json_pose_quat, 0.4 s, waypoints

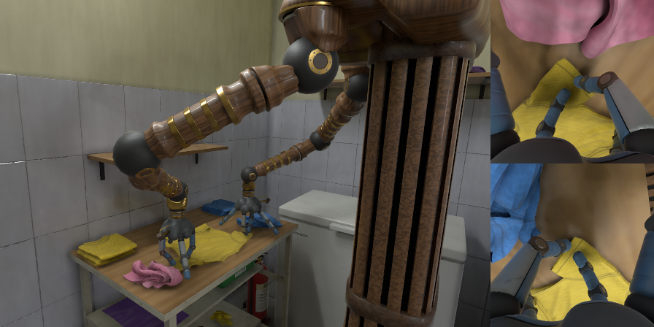R 557 -215 20, 0 0 -100, -25 97 0, 12, tips 0 -16 179, 146 0 158, -1 16 179, -144 0 159. L 606 189 19, 0 0 -100, 49 87 0, 16, tips 0 17 178, 146 0 157, 0 -18 179, -146 0 157. Base. Camera -196 890 592, 57 -81 -17, -82 -58 3
{"right": {"position": [0.557, -0.215, 0.020], "rotation": [0.001, 0.129, -0.992, 0.000], "gripper": 0.012, "thumb": [0.000, -0.016, 0.179], "index": [0.146, 0.000, 0.158], "middle": [-0.001, 0.016, 0.179], "ring": [-0.144, 0.000, 0.159]}, "left": {"position": [0.606, 0.189, 0.019], "rotation": [0.002, 0.252, 0.968, 0.001], "gripper": 0.016, "thumb": [0.000, 0.017, 0.178], "index": [0.146, 0.000, 0.157], "middle": [0.000, -0.018, 0.179], "ring": [-0.146, 0.000, 0.157]}, "base": [0.000, 0.000, 0.000]}

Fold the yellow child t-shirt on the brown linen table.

{"right": {"position": [0.557, -0.218, 0.018], "rotation": [-0.003, 0.125, -0.992, 0.002], "thumb": [0.000, -0.016, 0.178], "index": [0.146, 0.000, 0.157], "middle": [0.000, 0.015, 0.178], "ring": [-0.147, 0.000, 0.157]}, "left": {"position": [0.607, 0.197, 0.019], "rotation": [0.003, 0.248, 0.969, -0.003], "gripper": 0.018, "thumb": [0.000, 0.018, 0.179], "index": [0.147, 0.000, 0.157]}}
